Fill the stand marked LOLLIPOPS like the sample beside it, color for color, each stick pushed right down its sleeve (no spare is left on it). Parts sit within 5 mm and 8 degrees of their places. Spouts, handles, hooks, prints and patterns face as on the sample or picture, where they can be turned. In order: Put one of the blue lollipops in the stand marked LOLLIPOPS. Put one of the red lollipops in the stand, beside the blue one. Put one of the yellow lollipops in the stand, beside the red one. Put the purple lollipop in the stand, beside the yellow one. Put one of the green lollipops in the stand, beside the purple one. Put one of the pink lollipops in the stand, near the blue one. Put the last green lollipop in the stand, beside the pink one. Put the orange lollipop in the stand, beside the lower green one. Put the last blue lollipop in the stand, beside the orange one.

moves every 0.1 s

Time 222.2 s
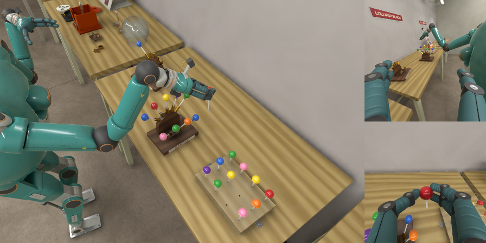C548 R520637415579553529545480413017t500482644i512518646m488516646e433666380 L340639512584507446446517418126t500575645i512426647m488426647e293700507

R476494550496484501500e499495514
R475496549496485500500
R474496549496486500500
R474498549496486500500
R474499549497487500500
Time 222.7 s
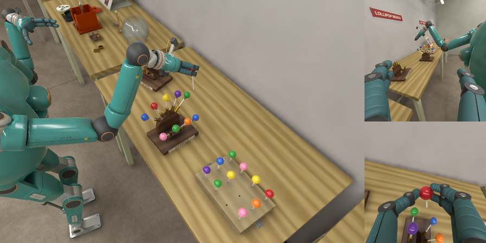C548 R505635442569556545566474430017t500482644i512518646m488516646e431663389 L340639512584507446446517418126t500575645i512426647m488426647e293700508

R472499549497487501500
R471501549497488501500
R471501548497489500500
R471502548497489500500
R471502547497489500500
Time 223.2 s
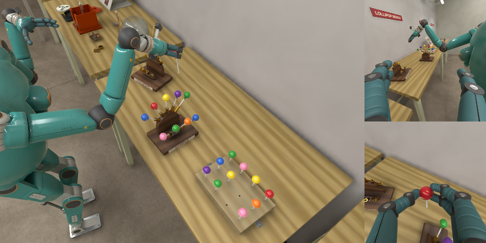C548 R489635468558560555580470447017t500482644i512518646m488516646e426660401 L340639512584507446446517418126t500575645i512426647m488426647e293700508

R470503547497489500500
R470504547498490500500
R469505547498490500500
R469505547498490500500
R469505547498490501500i500481492m500482492
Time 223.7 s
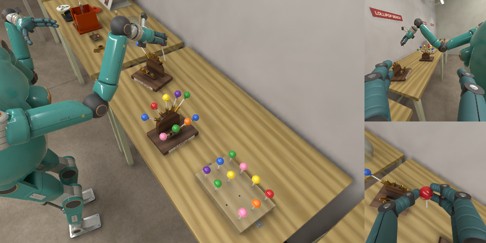C548 R472638493547562562588468465017t500482644i512518646m488516646e419657412 L340639512584507446446517418126t500575645i512426647m488426647e293700508

R469506547498491501500
R469506546497491500500
R470506546497490500500
R470507546498490500500
R470509546498490500500
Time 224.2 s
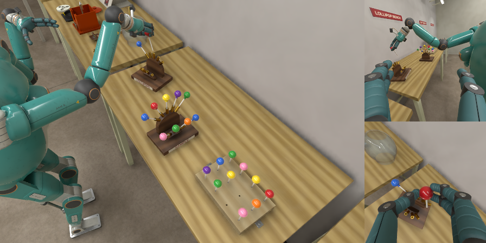C548 R455642518536566566593467482017t500482644i512518646m488516646e411648422 L340639512584507446446517418126t500575645i512426647m488426647e293700508

R471510545498491500500
R477510536499492500500
R484511526499494500500
R493512512
R500510503500499500500
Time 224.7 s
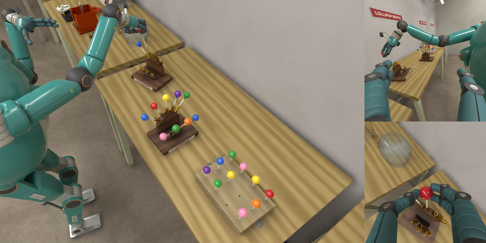C548 R445648531529568568594467493017t500482644i512518646m488516646e404640429 L340639512584507446446517418126t500575645i512426647m488426647e293700508

R503509499
R502504499
R501502499
hold
hold
hold
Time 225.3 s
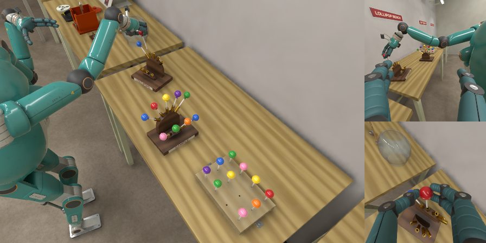C548 R446650531529568568594467493017t500482644i512518646m488516646e405642428 L340639512584507446446517418126t500575645i512426647m488426647e293700508

R501502499501500499500
R502505497502499499500
R503507497503499499500
R503507497503499499500
R503509497
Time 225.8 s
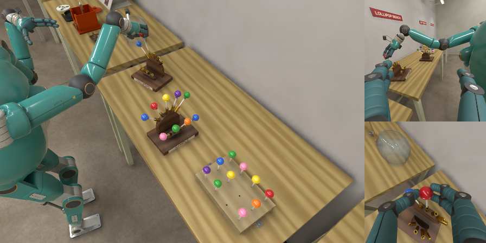C548 R447652530529565571594466493017t500482644i512518646m488516646e405647427 L340639512584507446446517418126t500575645i512426647m488426647e293700508

R504510497
R504511497
R504512496
R505513496
R506514496
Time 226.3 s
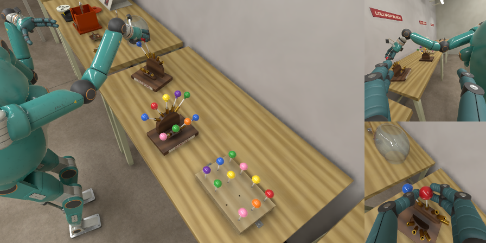C548 R449657529529564571594466493017t500482644i512518646m488516646e405652425 L340639512584507446446517418126t500575645i512426647m488426647e293700508

R505514496
R505512497
R504508498
R503508498499500500500
Rt500521491i500480492
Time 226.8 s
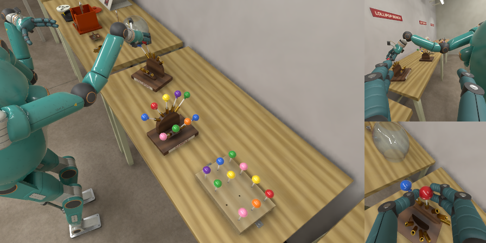C548 R450660528528563572594465493017t500482644i512518646m488515646e405655424 L339639512584507446446517418126t500575645i512426647m488426647e293700508

hold
R504507498t500516494i500485494m500487495
R504506498t500506498i500495498m500495498
R503505498t500499500i500501500m500501500
R503504499t500498500i500502500m500502500
R502503499t500497500i500503500m500503500
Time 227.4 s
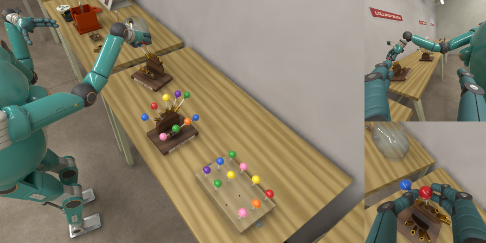C548 R450661528528564571594466494021t500480645i512520646m488516646e406655424 L340639512584507446446517418126t500575645i512426647m488426647e293700508

R501499500t500496500i500503500m500505500
R499495500t500491500i500508500m500510500
R496491497m500509500e503498498
R496488492m500507501
R501487483500501500500m500504501
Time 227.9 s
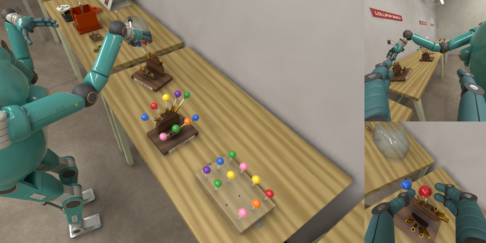C548 R449658526529564571594465493039t500471645i512527646m488526646e407654423 L340638512584507446446517418126t500575645i512426647m488426647e293700508

R507488476501503501500
R516488466502505501500
R524489458503507502500
R528491454503507502500
R530492453503507502500
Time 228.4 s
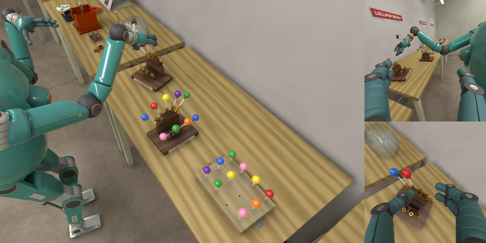C548 R459651508534562571593468483041t500470645i512528646m488528647e411662415 L340639512584507446446517418126t500575645i512426647m488426647e293700507

R531492453503508502500
R531493454503508502500
R531494455503507502500
R531494455503507502500
R531494455503508501500
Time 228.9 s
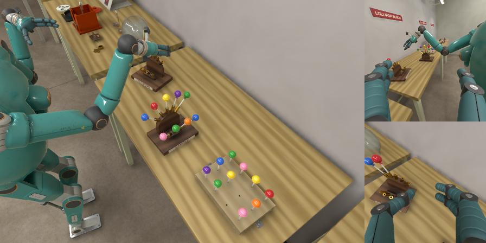C548 R476647483541559569591473469041t500470645i512528646m488528647e418668405 L340639512584507446446517418126t500575645i512426647m488426647e293700507

R530495455503508501500
R530497454503508502500
R530498453503508502500
R529498453503508502500
R528499452503508502500
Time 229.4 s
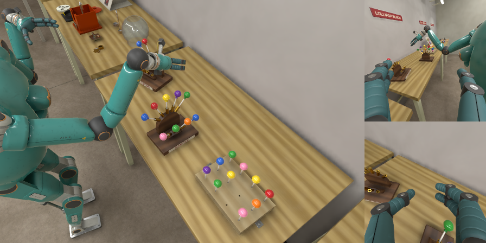C548 R493645458549557566586478454041t500470645i512528646m488528647e424670394 L340639512584507446446517418126t500575645i512426647m488426647e293700507

R527501452503507502500
R526502452503507502500
R525503451502508502500
R523504451502507501500
R522506450503507501500
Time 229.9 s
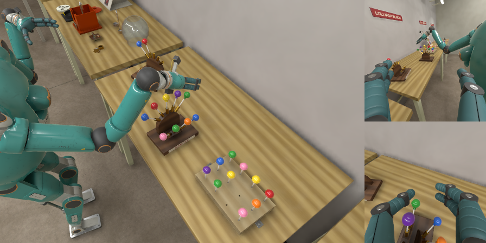C548 R507646432556555562580484442041t500470645i512528646m488528647e429671382 L340639512584507446446517418126t500575645i512426647m488426647e293700507

R522508449503507502500
R521508450503507502500
R520510449503507501500
R518511449503507501500
R517512449502507501500
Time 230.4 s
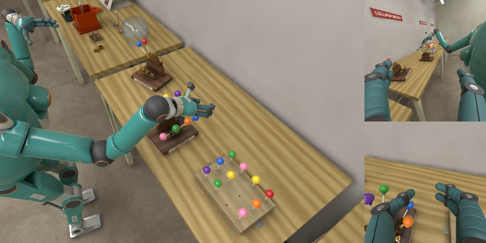C548 R519651405562554558572490432041t500470645i512528646m488528647e431673369 L340639512584507446446517418126t500575645i512426647m488426647e293700507

R516513449502507502500
R516515449502507502500
R516516450503506501500
R516518450503506501500
R516520451502506501500
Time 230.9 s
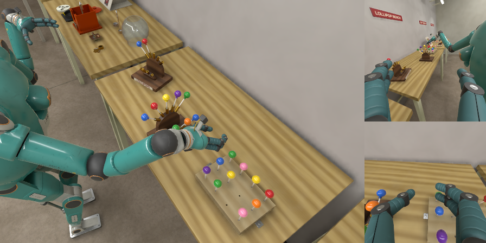C548 R528660378567553553564496423041t500470645i512528646m488528647e431674357 L340639512584507446446517418126t500575645i512426647m488426647e293700507

R516522453502507502500
R517527456502506502500
R518531461502505501500
R516534475501504500500
R513533488501503500500
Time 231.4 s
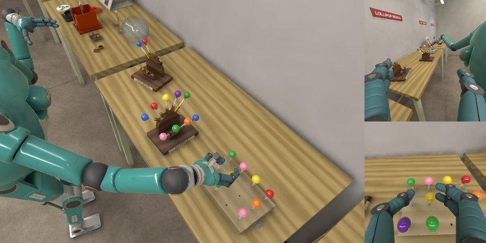C548 R537675357570553548557500418041t500470645i512528646m488528647e431673347 L340639512584507446446517418126t500575645i512426647m488426647e293700507

R509527498
R506519502
R503512502
R501506501
R501502501
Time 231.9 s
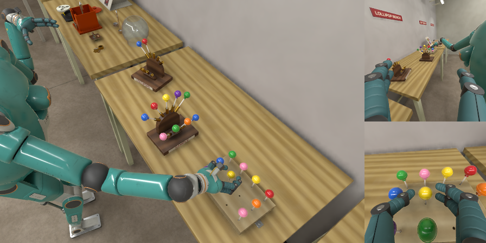C548 R540684357571552548556500417041t500470645i512528646m488528647e430674347 L340639512584507446446517418126t500575645i512426647m488426647e293700507

hold
hold
hold
R499501501t500504500i500496500m500495500
R499502501
Ri500496500m500495500
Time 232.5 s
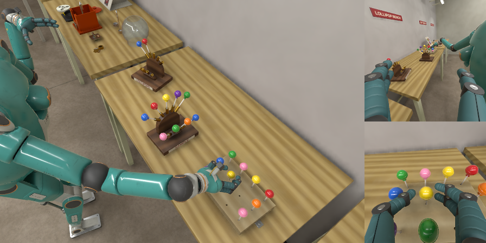C548 R540685357571553548556500417035t500473645i512526646m488525647e430674348 L340639512584507446446517418126t500575645i512426647m488426647e293700507

Rt500504501i500496501m500495500
Rt500504501i500496501m500495500
Rt500504500i500495500m500495500
Rt500505500i500494500m500495500
R500499500t500505500i500494500m500495500
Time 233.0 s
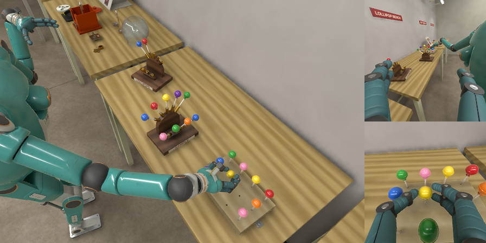C548 R540685357571553548556500417024t500478646i512520647m488519647e430675348 L340639512584507446446517418126t500575645i512426647m488426647e293700507

R500491500t500501500i500495500m500499500
R500480500t500499500i500494500
R499467501t500507498i500495498m500495498
R498459504t500518493i500490495m500487495
R495452511500498500500t500522491i500488494m500485494
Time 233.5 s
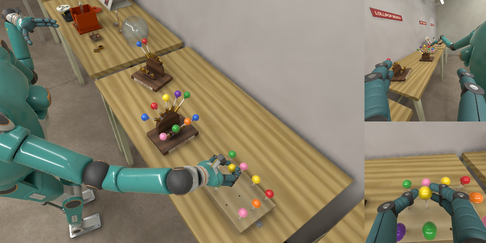C548 R540672358571553547556500417019t500480646i512516647m488517646e432670348 L340639512584507446446517418126t500575645i512426647m488426647e293700507

R492450519500497500500t500519492i500487495
R489454528500496500500i500486495m500485495
R487461537500494500500
R485468544500493501500t500518492m500484494
R484474547500493501500t500519492i500485494
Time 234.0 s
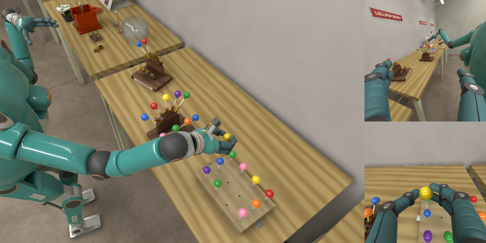C548 R534650374566553553562500422018t500481645i512516646m488517646e437663354 L340639512584507446446517418126t500575645i512426647m488426647e293700507

R483480550500492500500
R482484551500492500500t500520492m500483494
R482487552500492500500t500520491i500484494m500483493
R483489553500492500500t500521491m500482493
R483492553500492500500
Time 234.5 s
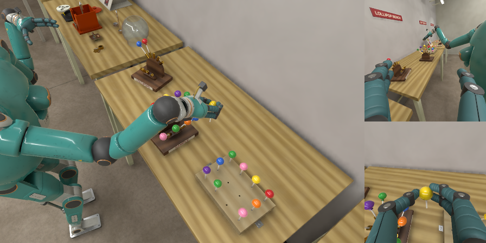C548 R523641402558553562573500431018t500482645i512516646m488517646e437662367 L340639512584507446446517418126t500575645i512426647m488426647e293700507

R482494553500492500500i500483493e497498529
R481495553500492500500t500522490m500481492
R480494554500492500500
R480494553500492501500t500523490i500482493m500480492
R480495552500492501500t500523489i500482492
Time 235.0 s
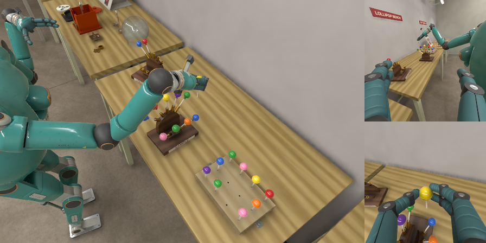C548 R512638431548554569582500443017t500482645i512516646m488517646e435661381 L340639512584507446446517418126t500575645i512426647m488426647e293700507

R479496552500491500500i500481492
R478496552500491500500t500524489
R477495552500492500500
R477496551500492500500
R475496551500492500500
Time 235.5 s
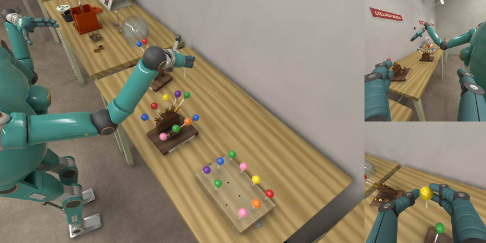C548 R500635458537554575590500456017t500482645i512516646m488517646e431658394 L340639512584507446446517418126t500575645i512426647m488426647e293700507

R474497551500492500500
R473497550500492500500
R472499549500492500500
R471499548500492500500
R471499548500492500500
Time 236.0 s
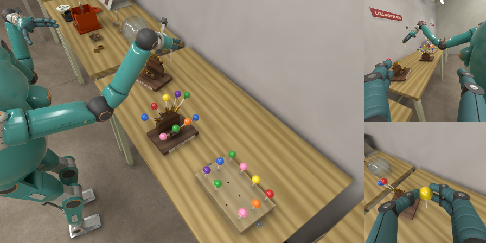C548 R484634485526555580595500470017t500482645i512516646m488517646e425653406 L340639512584507446446517418126t500575645i512426647m488426647e293700507

R470500548500492500500
R469502548500492500500
R469505548499492501500
R470509546500492501500
R474515540500493500500
